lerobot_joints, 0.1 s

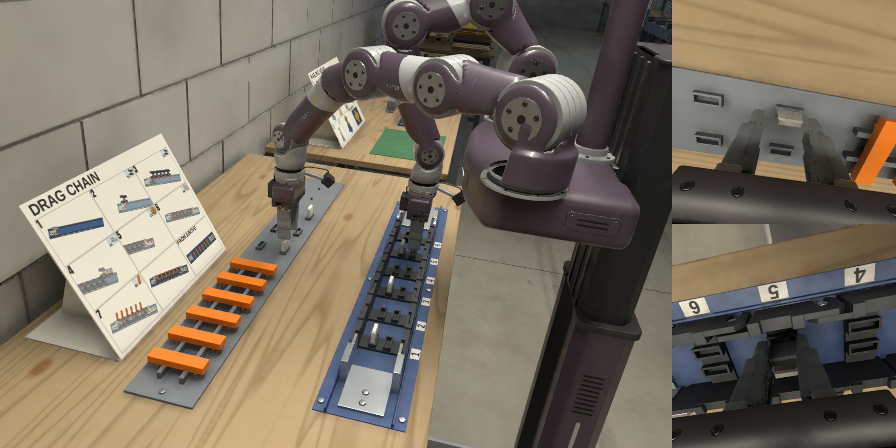R joints -11 40 56 110 0 -25 11, 232 -156 51, 0 0 -100, 1 100 0, 27. L joints -30 87 -6 56 0 43 29, 523 -75 64, 0 0 -100, 1 100 0, 42. Torso joints 859. Base. Camera 164 1043 656, 19 -88 -44, -97 -25 7
{"right_j1.pos": -11.4, "right_j2.pos": 40.0, "right_j3.pos": 55.6, "right_j4.pos": 109.6, "right_j5.pos": 0.2, "right_j6.pos": -25.4, "right_j7.pos": 11.5, "right_grip.pos": 29, "left_j1.pos": -29.7, "left_j2.pos": 87.0, "left_j3.pos": -6.3, "left_j4.pos": 56.2, "left_j5.pos": 0.1, "left_j6.pos": 43.0, "left_j7.pos": 29.3, "left_grip.pos": 45, "t1.pos": 859.3, "forward.pos": 0.0, "left.pos": 0.0, "turn_left.pos": 0.0}

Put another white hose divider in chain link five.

{"right_j1.pos": -11.1, "right_j2.pos": 40.6, "right_j3.pos": 55.6, "right_j4.pos": 109.0, "right_j5.pos": 0.2, "right_j6.pos": -25.4, "right_j7.pos": 11.2, "right_grip.pos": 0, "left_j1.pos": -29.4, "left_j2.pos": 87.1, "left_j3.pos": -6.2, "left_j4.pos": 56.3, "left_j5.pos": 0.2, "left_j6.pos": 42.7, "left_j7.pos": 29.0, "left_grip.pos": 45, "t1.pos": 859.2, "forward.pos": -0.1, "left.pos": 0.1, "turn_left.pos": 0.0}
